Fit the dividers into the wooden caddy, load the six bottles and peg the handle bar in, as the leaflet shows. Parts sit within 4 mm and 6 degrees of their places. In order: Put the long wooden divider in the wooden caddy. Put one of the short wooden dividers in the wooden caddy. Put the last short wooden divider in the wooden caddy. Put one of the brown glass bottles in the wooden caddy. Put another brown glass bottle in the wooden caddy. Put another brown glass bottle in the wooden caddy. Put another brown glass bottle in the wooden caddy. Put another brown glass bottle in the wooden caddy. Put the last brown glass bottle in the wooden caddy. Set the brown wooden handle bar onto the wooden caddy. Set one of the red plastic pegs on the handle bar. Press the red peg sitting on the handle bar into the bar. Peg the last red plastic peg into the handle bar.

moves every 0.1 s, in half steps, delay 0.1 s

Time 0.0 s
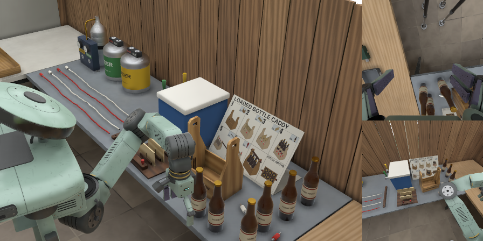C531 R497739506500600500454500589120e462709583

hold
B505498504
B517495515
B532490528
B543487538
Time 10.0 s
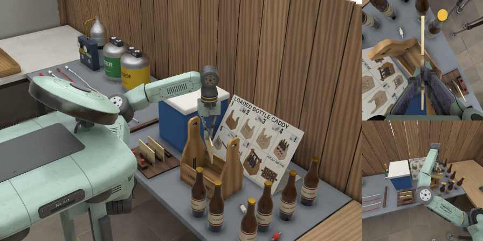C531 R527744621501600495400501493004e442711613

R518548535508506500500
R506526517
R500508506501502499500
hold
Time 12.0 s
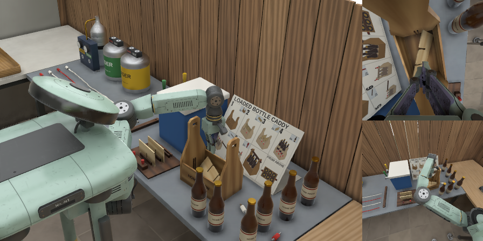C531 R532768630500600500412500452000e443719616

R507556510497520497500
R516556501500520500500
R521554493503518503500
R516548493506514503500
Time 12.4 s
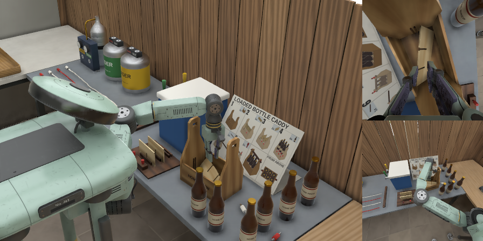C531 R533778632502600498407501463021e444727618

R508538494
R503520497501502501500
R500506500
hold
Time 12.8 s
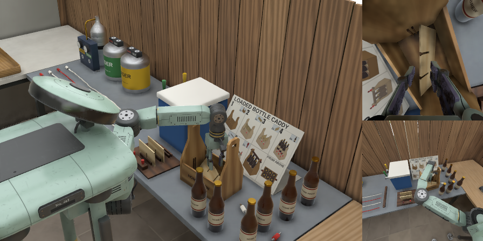C531 R536788631500600500404500470036e447730619

hold
hold
R500500500e500474494
Re501446487
Re504432482
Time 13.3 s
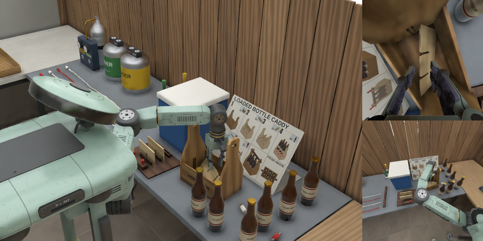C531 R536788631499600500404499471036e447728618

Re507434479
Re510438476
Re514440475
Re513448476
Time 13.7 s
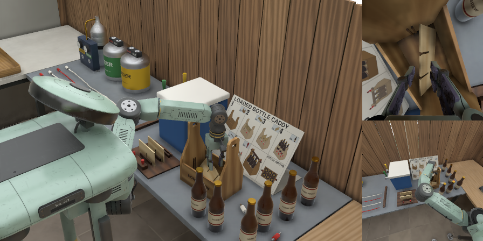C531 R536788631499600500404499471036e448714614

hold
hold
hold
R499516501e497516508
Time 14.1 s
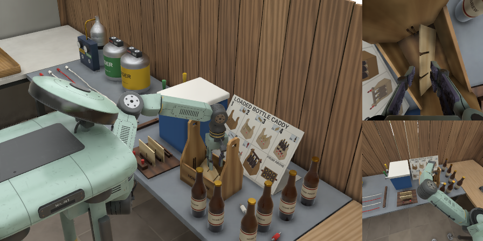C531 R536788631500600500404500471036e450707611

R499532501e494536517
R499536501e491546520
R500532500e490544518
R500530500e496532513
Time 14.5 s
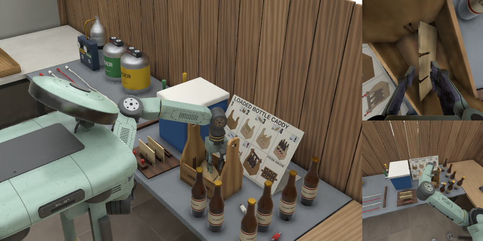C531 R536794631499600500404499471036e449714614

R500526500500500500486
R494512497
R487494496501500499484e483506503
R483486494
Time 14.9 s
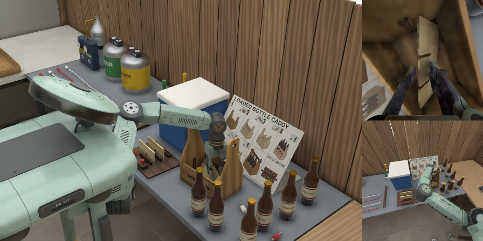C531 R535799631499600500404499471029e448718615

R483488494500500500495
R483492494e480500500
R480492494499500501497e477508503
R480494494
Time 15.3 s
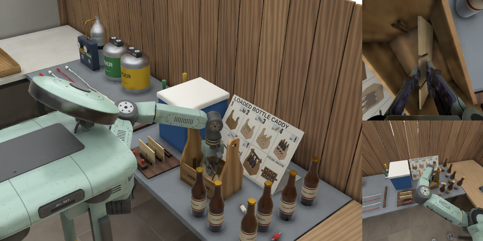C531 R532796630500600501404500471016e444718616

R482494496
R480498494500500500500
R480498494
hold
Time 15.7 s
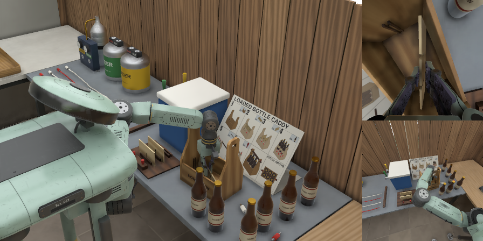C531 R527795628500600500404500471013e439718615

R497500500
hold
R500500500500500500487
hold
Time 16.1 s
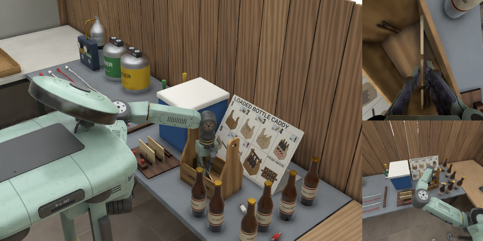C531 R526795628500600500404500471013e438718615

hold
hold
hold
hold
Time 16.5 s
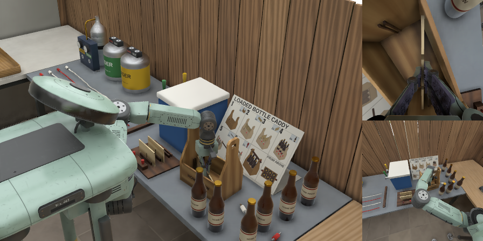C531 R526795628500600500404500471004e438718615

hold
hold
hold
hold
R504480501e501504501
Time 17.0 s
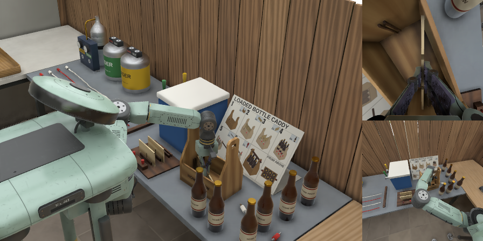C531 R526795628500600500404500470004e438718615

R508458503e501512504
R510448504e504502501
R510448504
R511448503
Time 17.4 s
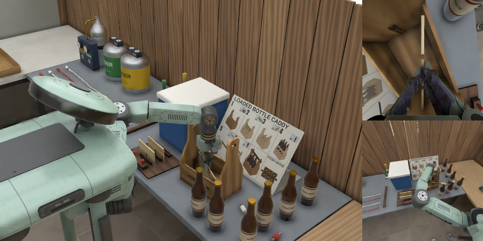C531 R527787629500600500404500471004e438719616

R510448501e510496499
R510450504e508508503
R510452504e511500500
R513456504
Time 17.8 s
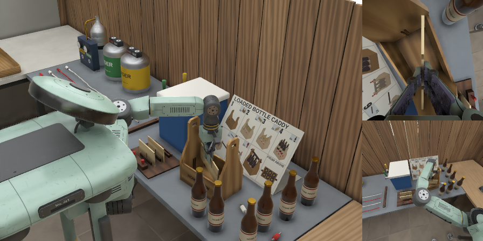C531 R529776629500600500404500471004e440717615

R513464504
R507480504
hold
hold
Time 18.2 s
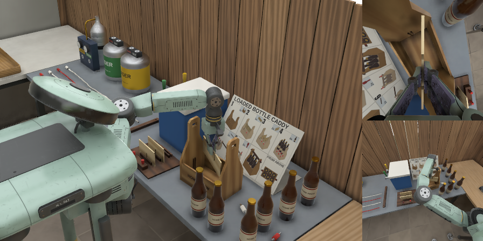C531 R531769630500600500404500471004e443715614

hold
hold
R500492500500490500500
R500486500501478501500
R499488499501470501500
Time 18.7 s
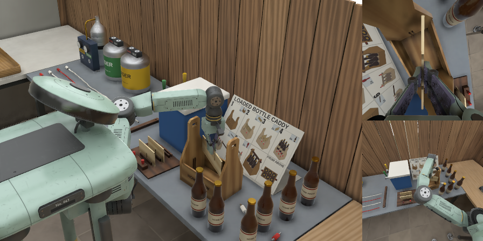C531 R531767630500600501406500465004e443714614

R499498499500464500500e499504501
R499514499500462500500e499524510
R500530500500464500500e499526510
R500532500500472500500
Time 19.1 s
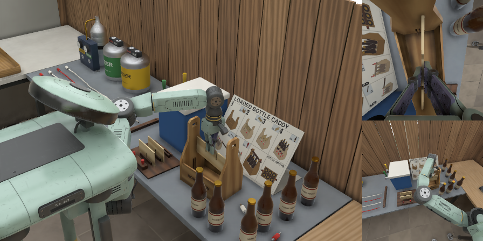C531 R531769630499600501419500442004e443715615

R500524500500480500500
R500512500
R500504500
hold
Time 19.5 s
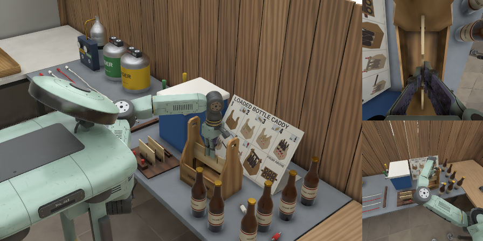C531 R531773630499600501427500432004e443718615

hold
R500506500
R500514500
R500518500
R500518500500498500500
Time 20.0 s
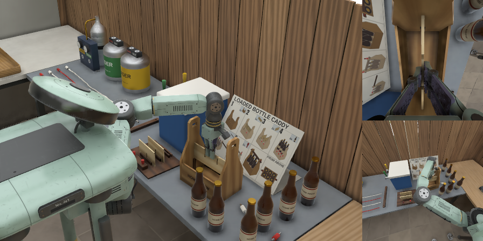C531 R531775630499600501426500432004e443718616

R500524500
R500532500
R500538500
R500540500
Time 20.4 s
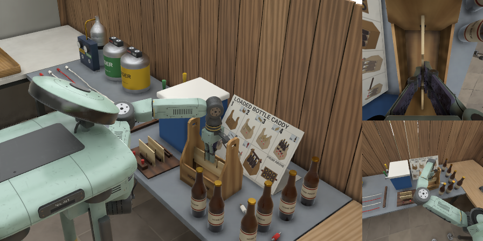C531 R531780630499600501427500432004e442721616

R500542500
R500542500
R500534500
R500528500
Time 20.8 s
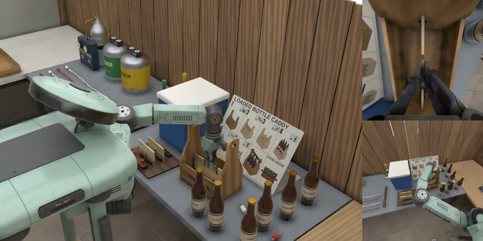C531 R531789630499600501427500432004e442725618

R500524500
R500520500
R500510500
hold
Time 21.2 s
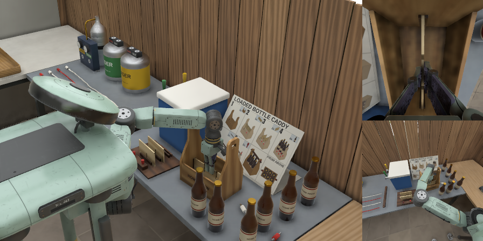C531 R531795630499600501427500432004e442728618

hold
R500500500
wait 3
R500502500500500500514
hold
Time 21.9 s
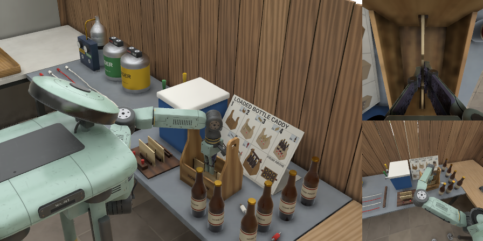C531 R531795630499600501427500432004e442728618

hold
hold
hold
hold
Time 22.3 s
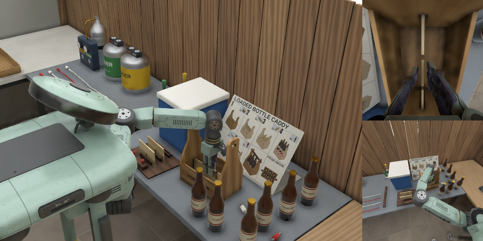C531 R531795630499600500427500432020e442728618

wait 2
R500480500
R499458499501500501508
R493446499503500500500
R486442494501502499500
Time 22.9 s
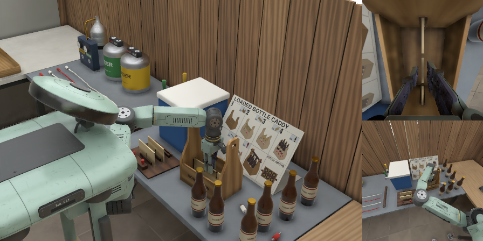C531 R531792630499600501427500432020e442725618

R466436486503504500500
R446430477506506500500
R432428477507506499500
R419430481504506499500e418476477
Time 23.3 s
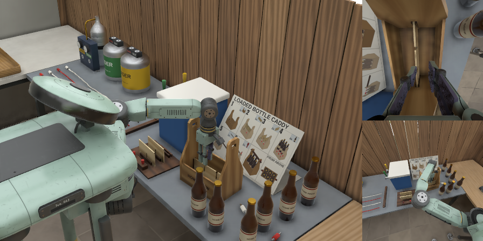C531 R524777627500600504425503434028e434717615

R414444501500506497500e412500480
R408458524496506496500
R408476546492506494500
R414490563490504493500
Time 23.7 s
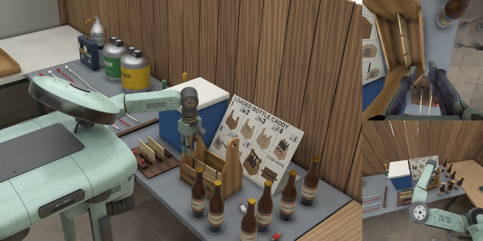C531 R506764627503600506422506437028e415715610

R422502578489504494500
R431508580487504496500
R435512590487504496500
R440516593490502496500
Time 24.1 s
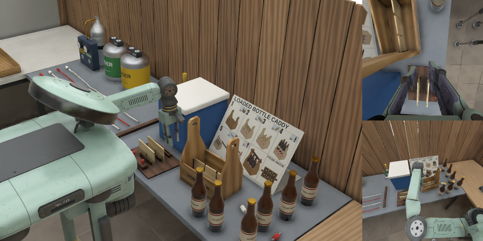C531 R488763642508600497420505440028e403722607

R446520593490502496500
R450524595489502497500
R455530593489502497500
R457538593490504496500
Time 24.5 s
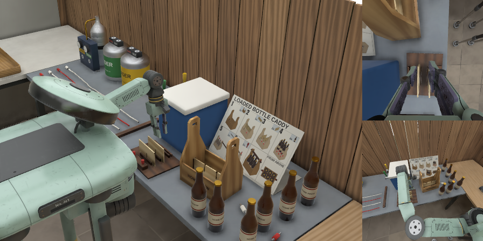C531 R476767663512598487419502441028e405728610

R460548588492504494500
R466554576492502497500
R476556558496500499500
R487548535500500500500
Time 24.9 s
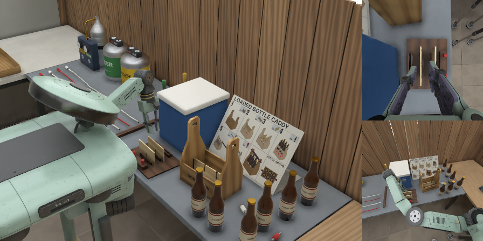C531 R468775679515597479418501443028e417734615

R493528516501500501500
hold
hold
R501500501
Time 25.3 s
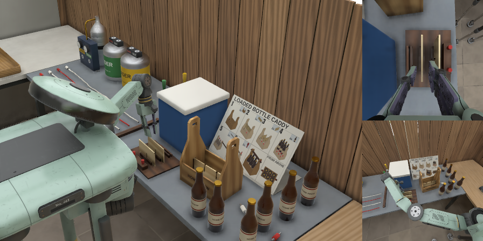C531 R465783686516596477418500443028e421737617

R501500501500500500500
hold
hold
R500516500
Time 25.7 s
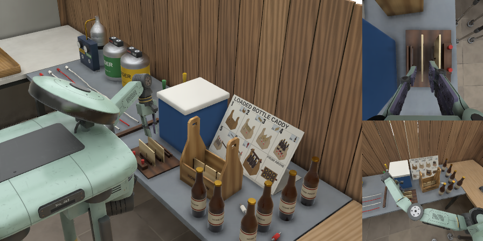C531 R465783686516596478418500443028e421737617

R500532500
R500540500
R500538500
R500536500
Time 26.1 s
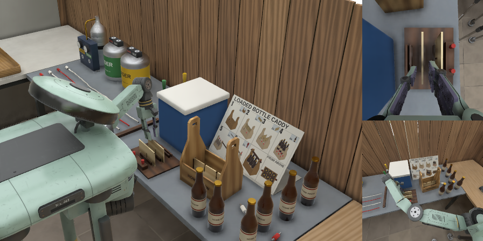C531 R465789686516596478418500443028e420740617

R503532500
R501518501
R500504500
hold
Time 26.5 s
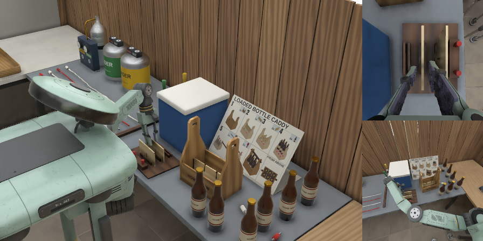C531 R465795686516596478418500443028e420743617

R500500500500500500472
hold
hold
hold
